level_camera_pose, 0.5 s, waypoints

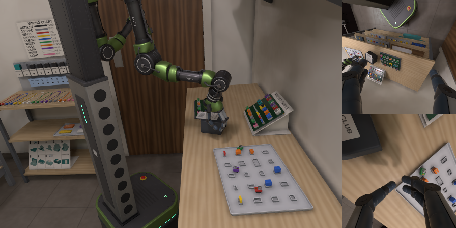R 167 582 996, 20 97 -10, 81 -22 -55, 12, tips 0 -15 146, 12 14 146, -12 14 147. L -149 319 1660, 31 88 -37, 10 36 93, 126, tips 0 75 145, 12 -74 147, -12 -74 147. Base. Camera 679, -4 44 90, 99 10 0
R542646499520597490581478445012t500500500i500500500m500500500 L463580665531588463510536593126t500500500i500500500m500500500 B500500500

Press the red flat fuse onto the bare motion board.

R543652473508600494579490440012 L463580665531588463510535593126
